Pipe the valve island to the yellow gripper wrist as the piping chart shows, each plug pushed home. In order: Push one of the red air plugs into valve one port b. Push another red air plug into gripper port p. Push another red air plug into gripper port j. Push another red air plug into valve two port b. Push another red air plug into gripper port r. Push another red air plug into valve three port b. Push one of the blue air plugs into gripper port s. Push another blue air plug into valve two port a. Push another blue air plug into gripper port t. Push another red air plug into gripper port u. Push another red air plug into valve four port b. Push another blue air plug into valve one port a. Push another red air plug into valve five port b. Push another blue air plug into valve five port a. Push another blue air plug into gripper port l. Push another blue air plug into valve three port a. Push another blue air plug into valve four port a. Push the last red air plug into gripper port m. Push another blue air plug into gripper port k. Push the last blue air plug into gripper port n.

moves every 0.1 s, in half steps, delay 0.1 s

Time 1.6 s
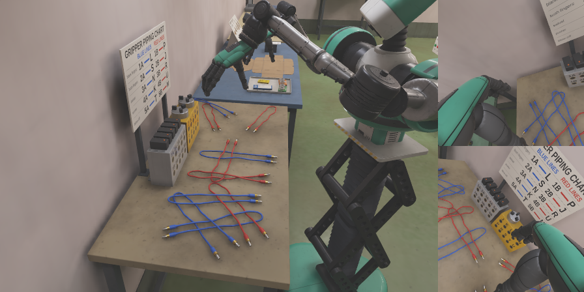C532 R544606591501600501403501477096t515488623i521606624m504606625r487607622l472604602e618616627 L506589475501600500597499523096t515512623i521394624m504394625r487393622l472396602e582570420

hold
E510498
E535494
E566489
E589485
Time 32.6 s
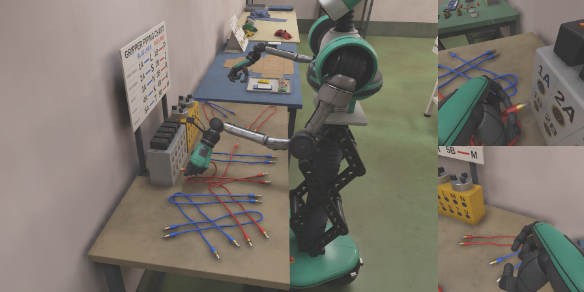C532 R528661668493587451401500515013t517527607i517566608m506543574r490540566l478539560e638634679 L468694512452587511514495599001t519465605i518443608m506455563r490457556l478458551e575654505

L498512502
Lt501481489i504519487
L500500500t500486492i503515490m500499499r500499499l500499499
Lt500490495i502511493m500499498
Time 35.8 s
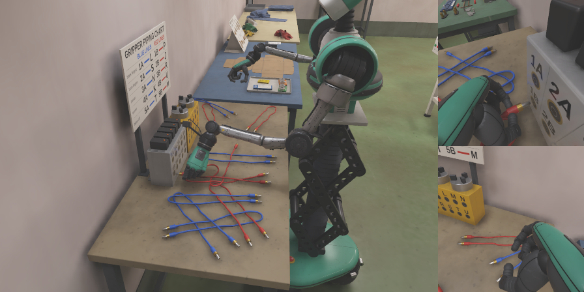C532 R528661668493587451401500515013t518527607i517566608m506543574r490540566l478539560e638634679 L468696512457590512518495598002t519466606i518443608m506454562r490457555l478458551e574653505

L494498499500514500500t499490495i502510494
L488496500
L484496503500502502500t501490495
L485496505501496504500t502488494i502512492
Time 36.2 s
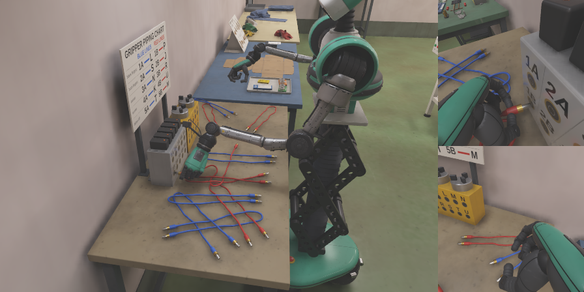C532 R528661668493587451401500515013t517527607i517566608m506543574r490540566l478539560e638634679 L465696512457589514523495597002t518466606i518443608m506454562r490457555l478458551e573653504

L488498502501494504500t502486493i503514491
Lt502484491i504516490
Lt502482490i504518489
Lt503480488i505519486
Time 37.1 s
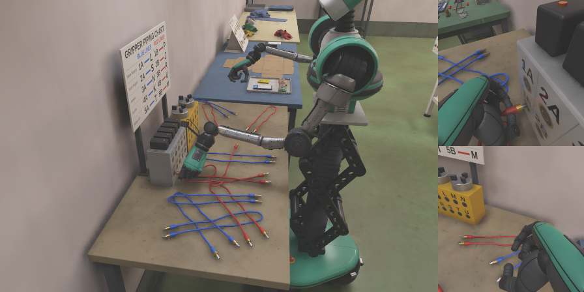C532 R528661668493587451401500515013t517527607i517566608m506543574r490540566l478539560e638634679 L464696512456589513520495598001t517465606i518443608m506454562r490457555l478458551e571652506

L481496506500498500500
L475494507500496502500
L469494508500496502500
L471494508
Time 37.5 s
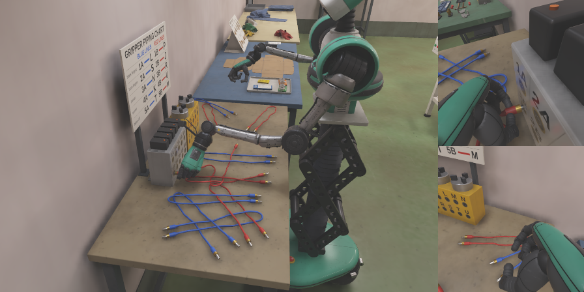C532 R529660668493587451401500515013t517527607i517566608m506543574r490540566l478539560e638634679 L462696512456589512517495598001t514465605i518443608m506454562r490457555l478458551e568651508

hold
L488496502
L502494500500506502500
L506494499
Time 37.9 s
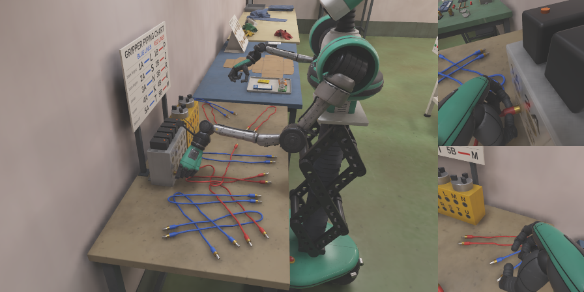C532 R529660668493587451401500515013t517527607i517566608m506543574r490540566l478539560e638634679 L461696513455589512517495598001t514465605i518443608m506454562r490457555l478458551e569651507

L506494499500506500500
hold
L504496499
hold
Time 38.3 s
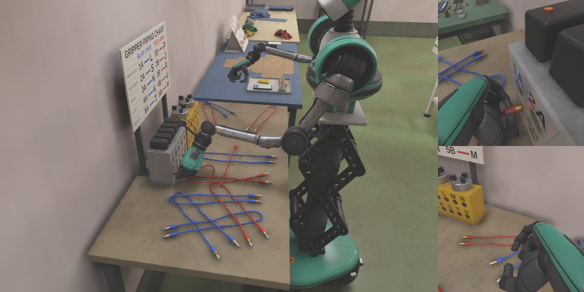C532 R528661668493587451401500515013t517527607i517566608m506543574r490540566l478539560e638634679 L461695513455589514520495598001t516465606i518443608m506454562r490457555l478458551e570652506

hold
Lt501489494i502512493
Lt499500500i500501500
Lt500501500i500499500
Lt500501500i500499500
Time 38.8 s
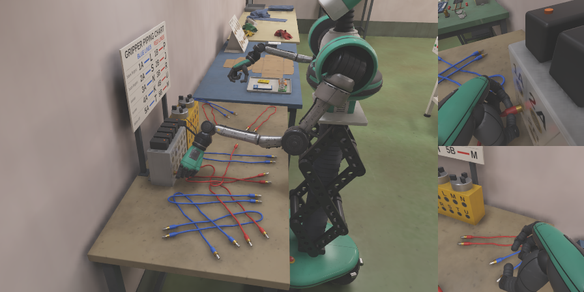C532 R528661668493587451401500515013t517527607i517566608m506543574r490540566l478539560e638634679 L462695513455588514520495598003t516466607i518441610m506454562r490457555l478458551e570652506

Lt500502499i500499499
Lt500503499i500498499
Lt500505500i499494499m500501504r500501504l500501503
Lt501505500m500501506
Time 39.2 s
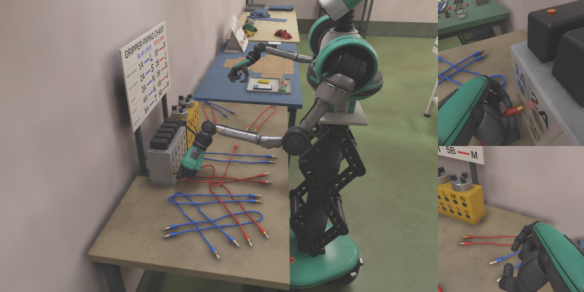C532 R528661668493587451401500515013t517527607i517566608m506543574r490540566l478539560e638634679 L462695512455588514520495598008t516470606i518439608m506455563r490457556l478459551e570652506

Lt501502500i500497499r500502507l501502506
Lt501498500m500500506r500501504
Lm500500505r500500502l500500503
L500498500m500501505r500500502l500500502
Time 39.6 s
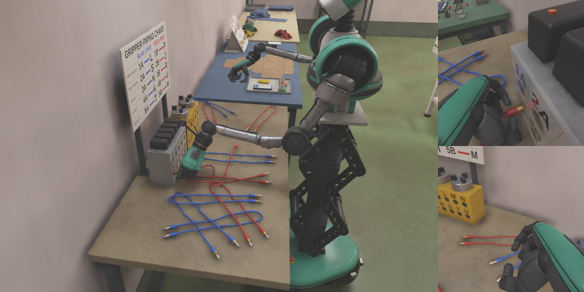C532 R528661668493587451401500515013t517527607i517566608m506543574r490540566l478539560e638634679 L462695512455588514520495598010t517470606i518436607m506456572r490459562l478460557e570652506

L504494499500502500500l500500502
L512490498500504502500r500500502
L525480493501510504500m500500501r500500502
L541468490501516508500e550516454
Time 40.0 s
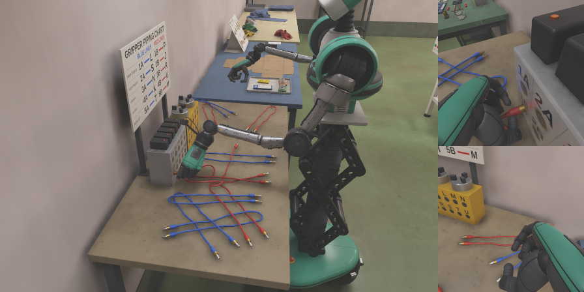C532 R528661668493587451401500515013t517527607i517566608m506543574r490540566l478539560e638634679 L464693512455588515524495597009t517470606i518436607m506457574r490459565l478461559e574653504

L556458496504522509500t500503500i499498500e564516441
L567454508503530507500r500501501l500500501
L569460530501540506500
L566468557498550502500
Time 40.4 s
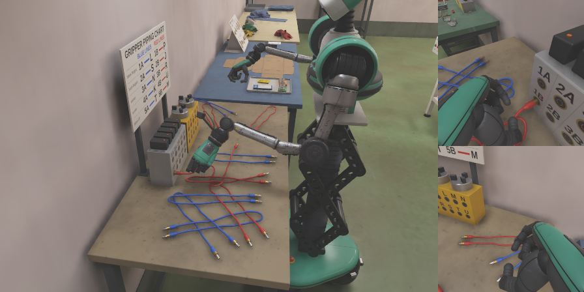C532 R528661668493587451401500515013t517527607i517566608m506543574r490540566l478539560e638634679 L479683516455585528549496587012t517472606i517434608m506456574r490460566l478461560e588656491

L563476574498556498500
L562480582498558498500e530486454
L563482586498558498500e520482454
L563484586498558498500
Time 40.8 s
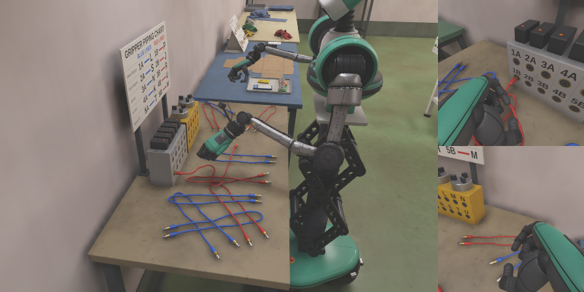C532 R528661668493587451401500515013t517527607i517566608m506543574r490540566l478539560e638634679 L492679532469586541576497564012t517473606i517434608m506456574r490460566l478461560e596653482

L563490586496560499500
L561498586498560500500
L561508588500560500500
L561516588500558502500e490484478
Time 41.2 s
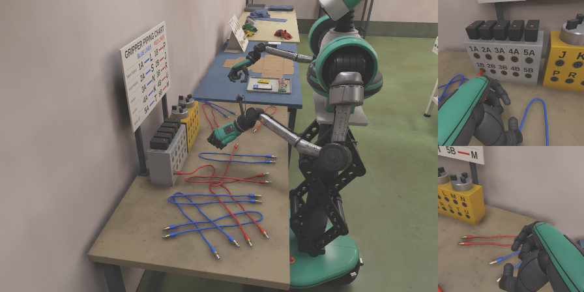C532 R528661668493587451401500515013t517527607i517566608m506543574r490540566l478539560e638634679 L507679553491587548598498521012t517473606i517434608m506456574r490460566l478461560e597650476

L561520586500558502500
L561522586500558502500
L556526579500554502500
L547532566500546502500
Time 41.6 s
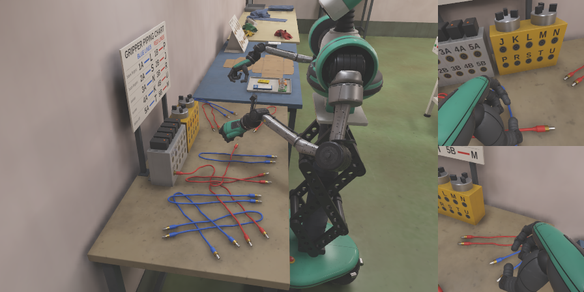C532 R528661668493587451401500515013t517527607i517566608m506543574r490540566l478539560e638634679 L519683568507587548599500486012t517473606i517434608m506456574r490460566l478461560e592648474

L533542547502532500500
L517552525502518500500
L504552511
L500540502
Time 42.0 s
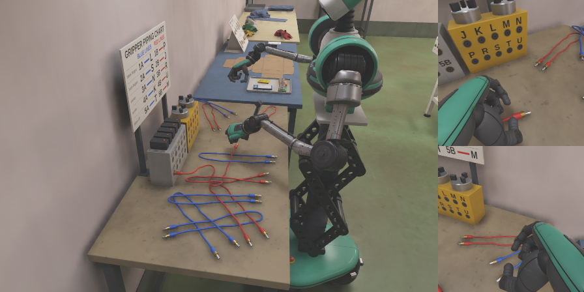C532 R528661668493587451401500515013t517527607i517566608m506543574r490540566l478539560e638634679 L524693575515587547596500470012t517473606i517434608m506456574r490460566l478461560e591649476

L500524500
L500510500
hold
hold
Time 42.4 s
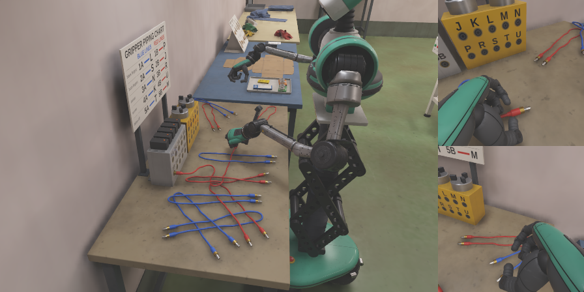C532 R528661668493587451401500515013t517527607i517566608m506543574r490540566l478539560e638634679 L524696575515587547596500471012t517473606i517434608m506456574r490460566l478461560e591650477

L496508503
L495516507500502500500
L492526510
L490532512500502500500
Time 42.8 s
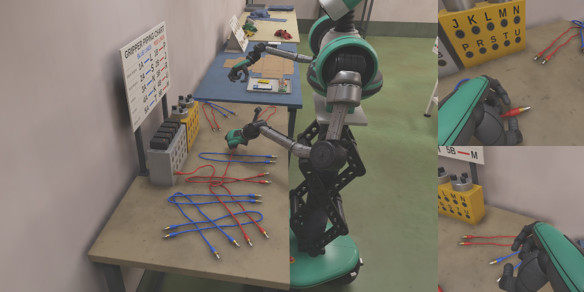C532 R528661668493587451401500515013t518527607i517566608m506543574r490540566l478539560e638634679 L523700576515587547595500470012t517473606i517434608m506456574r490460566l478461560e590651479

L492534510
L495528505t500497500i500503500
L498520502t501495500i501505500
L500512500
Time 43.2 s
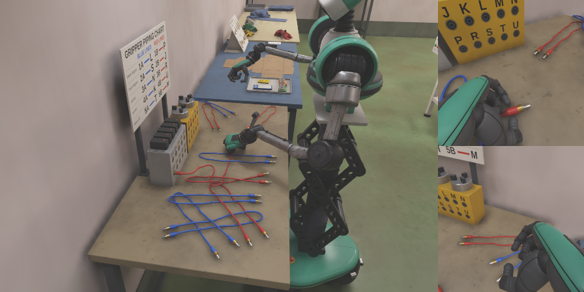C532 R528661668493587451401500515013t517527607i517566608m506543574r490540566l478539560e638634679 L522706578515587547595500469008t518469606i518437608m506456574r490460566l478461560e590652481

Lt500497500i500505500
Li500505500
L500504500502500498500t500499500i501505500
Lt500498500i501505500
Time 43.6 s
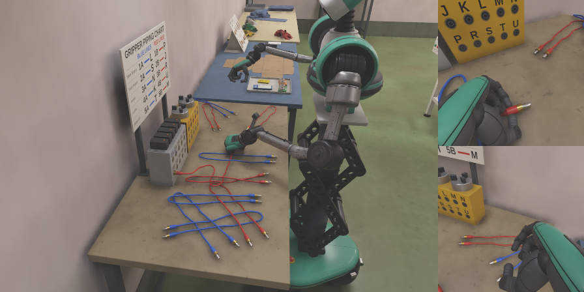C532 R528661668493587451401500515013t517527607i517566608m506543574r490540566l478539560e638634679 L522706578516587547595500469003t518468607i519442608m506456574r490460566l479461559e590652482

Lt501493497i502507496m500500499r500499499l500500499
Lt502484492i503515491m500500497r500500497l500500497
Lt503478486i504520485l501500497
L502504500m500500497r500500497l501499498
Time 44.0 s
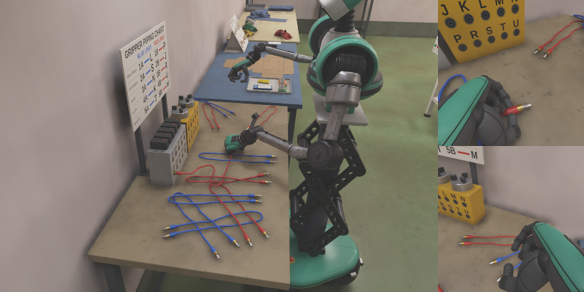C532 R528661668493587451401500515013t517527607i517566608m506543574r490540566l478539560e638634679 L522706578516587547595500469001t518465606i519443607m507456572r490460563l479460557e589652482

Li504520487m500500497r500500497l501499498
Lm500500497l500500498
Lt502479487m500500497r500500497l500500498
hold
